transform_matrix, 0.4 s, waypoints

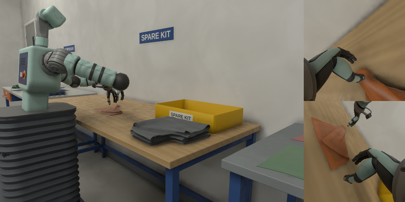R 446 -49 102, 6 3 -100, 91 42 7, 47, tips 13 9 104, 18 69 105, 4 69 105. L 669 219 69, -8 -4 -100, -91 -40 9, 47, tips 13 -10 104, 18 -69 105, 4 -69 105. Base. Camera -288 -1369 349, 63 76 -16, 77 -63 0
right matrix: -0.419 0.906 0.060 0.446 0.908 0.419 0.027 -0.049 0.000 0.066 -0.998 0.102; gripper: 0.047; thumb: 0.013 0.009 0.104; index: 0.018 0.069 0.105; middle: 0.004 0.069 0.105
left matrix: 0.400 -0.912 -0.084 0.669 -0.916 -0.398 -0.040 0.219 0.003 0.093 -0.996 0.069; gripper: 0.047; thumb: 0.013 -0.010 0.104; index: 0.018 -0.069 0.105; middle: 0.004 -0.069 0.105
base: 0.000 0.000 0.000

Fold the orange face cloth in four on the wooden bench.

right matrix: -0.419 0.906 0.060 0.446 0.908 0.419 0.027 -0.049 -0.001 0.066 -0.998 0.102; index: 0.018 0.070 0.105
left matrix: 0.257 -0.966 -0.010 0.660 -0.966 -0.257 -0.007 0.227 0.004 0.011 -1.000 0.103; thumb: 0.013 -0.009 0.104; middle: 0.003 -0.069 0.106
